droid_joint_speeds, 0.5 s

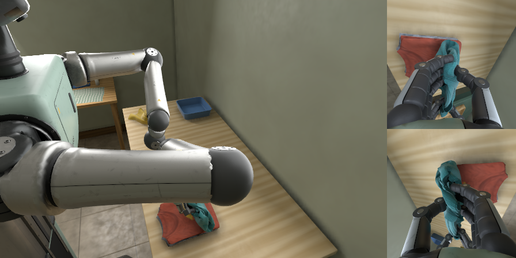R joints 91 22 -122 122 -60 -39 6, 446 -78 193, 39 7 -92, -92 3 -39, 4, tips 0 -8 143, 23 7 145, 0 14 147, -23 6 145. L joints 90 19 -120 120 -62 -38 8, 449 59 194, 39 -7 -92, 92 3 39, 3, tips 0 9 145, 23 -5 146, 0 -12 148, -23 -7 146. Torso joints 916. Base. Camera 268 -572 897, 28 77 -57, 94 -34 0

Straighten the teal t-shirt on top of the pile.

[-0.25, -0.18, -0.16, 0.03, -0.13, -0.55, 0.33, 1.00, 0.000, 0.000, 0.000, 0.000, 0.000, 0.000, 0.000, 0.000, 0.000, 0.000, 0.000, 0.000, -0.24, -0.19, -0.17, 0.02, -0.13, -0.54, 0.33, 1.00, 0.000, 0.000, 0.000, 0.000, 0.000, 0.000, 0.000, 0.000, 0.000, 0.000, 0.000, 0.000, 0.000, 0.000, 0.000, 0.000]
